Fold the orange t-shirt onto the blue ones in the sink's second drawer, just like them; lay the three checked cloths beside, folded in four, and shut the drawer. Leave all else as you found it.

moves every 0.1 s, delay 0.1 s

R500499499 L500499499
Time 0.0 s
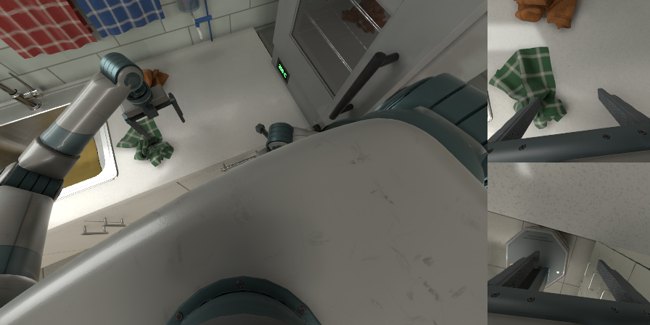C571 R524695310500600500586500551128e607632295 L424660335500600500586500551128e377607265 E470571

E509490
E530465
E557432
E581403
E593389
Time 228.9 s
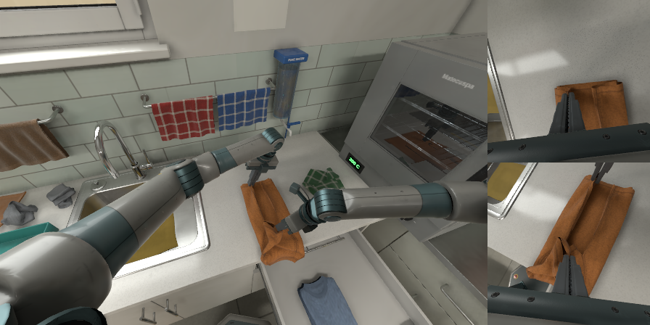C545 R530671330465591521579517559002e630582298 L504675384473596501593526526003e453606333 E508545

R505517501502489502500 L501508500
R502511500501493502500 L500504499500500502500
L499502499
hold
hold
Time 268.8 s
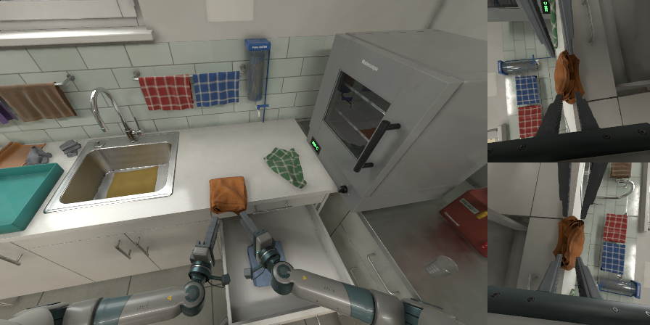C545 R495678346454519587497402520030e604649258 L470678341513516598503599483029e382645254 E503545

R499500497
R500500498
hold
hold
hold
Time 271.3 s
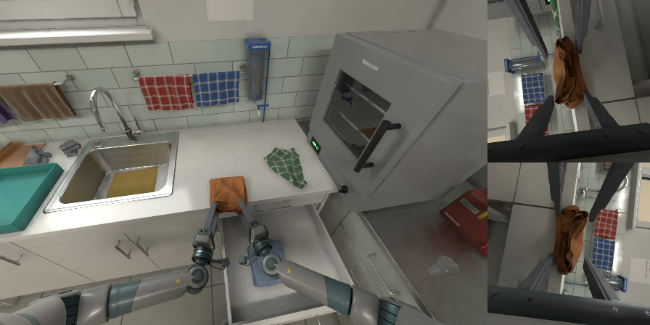C545 R492680360457505590499400505065e593653259 L467680355511505599501600495065e386646260 E503545

R501491494 L501490495500500500496
R500493501500500500497e502498505 L500493501e498497506
R499495507e499497509 L499495508500500500497
R498496511 L498496510
L499498508
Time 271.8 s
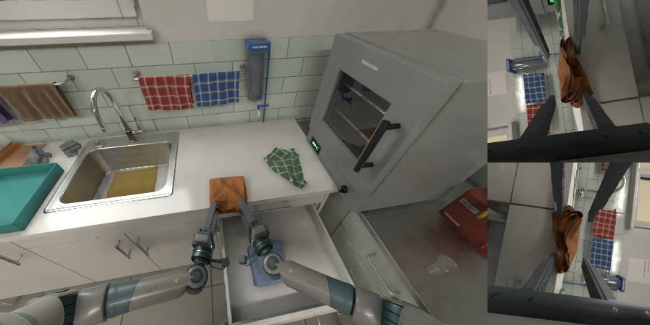C545 R492677360457505590499400505058e594653260 L467677355511505599501600494058e384645261 E503545

hold
R500498501
hold
hold
hold
hold
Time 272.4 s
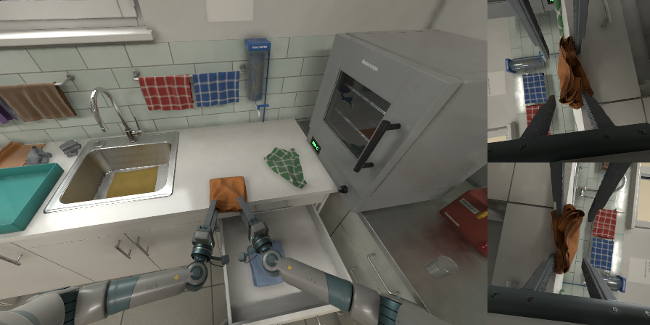C545 R492677361457505590499400505058e594652261 L467677357512506599501600494058e384645262 E503545

hold
hold
hold
L501499499
L502499499
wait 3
L502499491501500500504
L504501483501500500521
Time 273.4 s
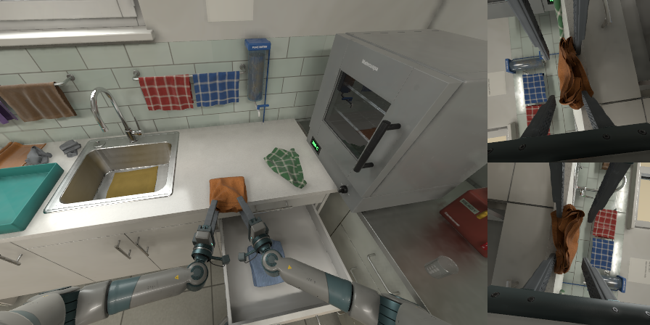C545 R492677361457505590499400505058e594652261 L467677357512506599501600494058e385645262 E503545

L506505478
L505509480501499500527
L503513488
L501515498
L499512510500500500500
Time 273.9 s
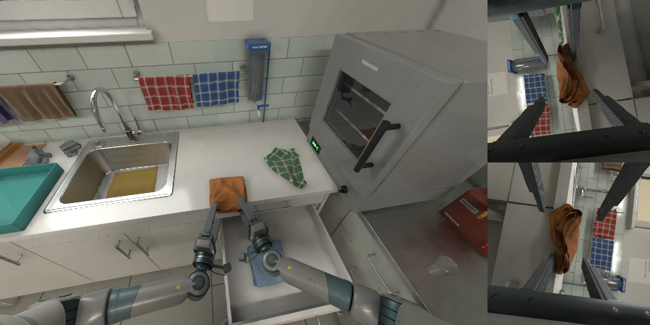C545 R492677361457505590499400505058e594652261 L469679351511505599501600495106e386647258 E503545

L497507519
L496502525
L496499525500500500486
L497496518e500496514
L499494509500500500493
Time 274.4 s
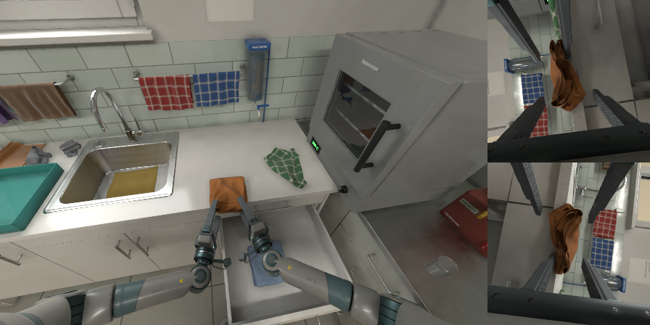C545 R492677361457505590499400505058e594652261 L468682357511504599501600495106e388647261 E503545

L500493499
L501494492500500500491
L502493488
L502492487500500500485
L502490489
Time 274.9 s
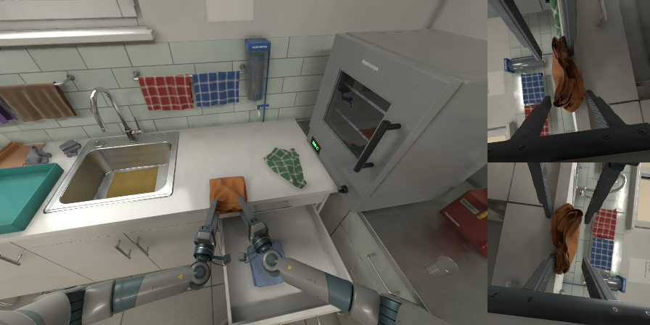C545 R492677361457505590499400505058e594652261 L468680358511505599501600495079e387646262 E503545

L501489492500500500490
L501490498500500500493
L500491503
hold
hold
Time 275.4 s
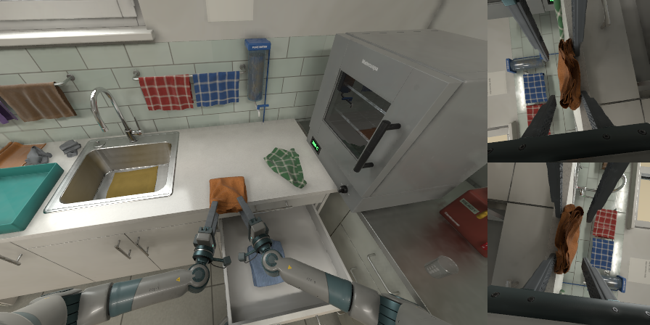C545 R492677361457505590499400505058e594652261 L468677356511505599501600495057e386646261 E503545

hold
hold
hold
hold
R501494498500500500495 L500495500500500500496
R501490498500500500492 L500491500500500500494
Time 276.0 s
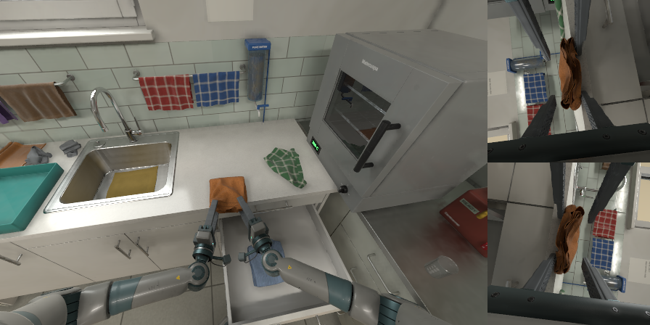C545 R492677361457505590499400505055e594652261 L468676357511505599501600495054e385646262 E503545

R501488499 L500489501
R500489501 L500489502
R499492505 L500492506
R498495508 L499495508
R499497508 L499498507
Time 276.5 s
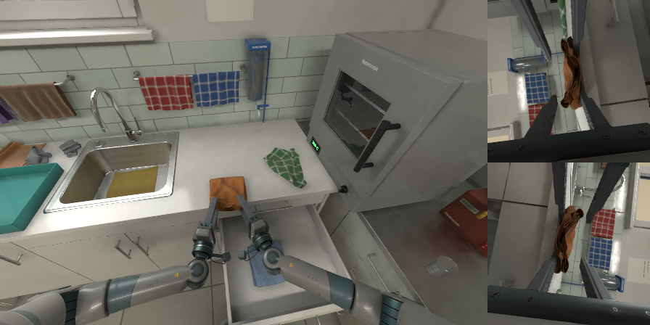C545 R492673362457505590499400505050e595652262 L468673358511505599501600495051e385645262 E503545

L499499504
R500499501
hold
hold
hold
R500502499500500500488 L501502499500501500487
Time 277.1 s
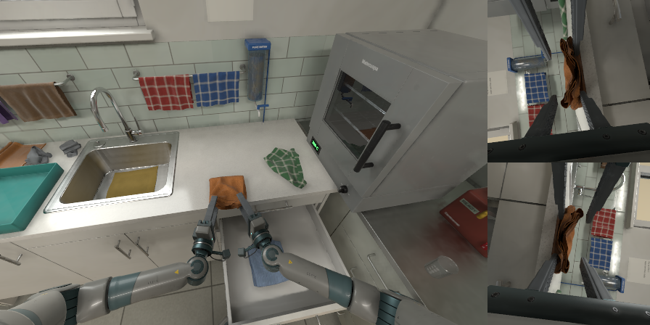C545 R492673364457505590499400505050e594652263 L467673360511505599501600495051e385645263 E503545

R500505499500501500476 L501505498500501501475
R500508499 L501507498
R500509499500500500490 L500508498500500500490
R500509499500500500490 L500508498500500500490
R500509499500500500492 L500509499500500500492
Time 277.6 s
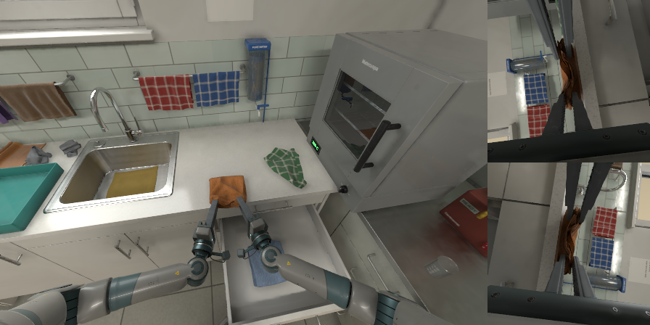C545 R492675364457505590499400505016e593652262 L468675360512505599500600495016e385645263 E503545

R500509499500500500492 L501509499500500500492e503501503
R501509499 L501509499
R500506499 L500506499
R500503499
hold
